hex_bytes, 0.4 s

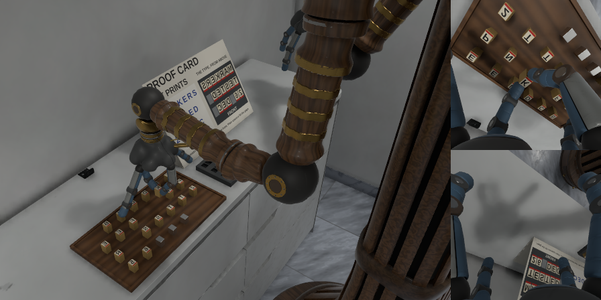R 296 704 1437, 0 100 0, -74 0 -67, 195, tips 0 -110 179, 109 0 179, 0 109 179, -109 0 179. L -185 848 898, 0 100 0, 81 1 -59, 17, tips 0 18 179, 138 0 164, 0 -18 180, -136 0 166. Camera 1826, 0 62 78, 100 -1 0

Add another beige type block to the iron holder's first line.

7FF7FD805800800800000800800800800800800800800800800800800CD77FA8098027F27FCFD98008008007F680081080080080080B800810
